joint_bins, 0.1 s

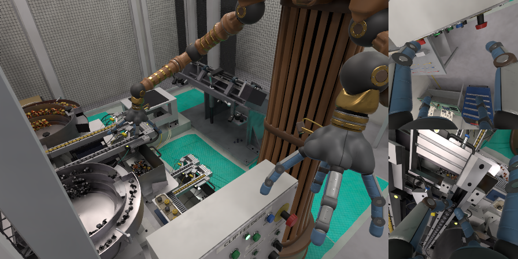R joints 93 54 -102 89 48 -68 -60, 583 -629 353, 21 -9 -97, 42 91 0, 13, tips 0 -17 179, 145 0 158, 0 16 179, -146 0 157. L joints 71 72 -73 123 61 -101 63, 672 413 762, 39 10 -92, -85 -35 -40, 195, tips 0 110 179, 110 0 179, 0 -110 179, -110 0 179. Torso joints 630. Base. Camera 1075 503 1220, -52 -62 -58, -75 66 -5

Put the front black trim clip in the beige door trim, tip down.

128 128 128 128 128 128 128 19 128 128 128 128 128 128 128 128 128 128 128 128 128 128 128 128 128 128 128 255 128 128 128 128 128 128 128 128 128 128 128 128 128 128 128 128
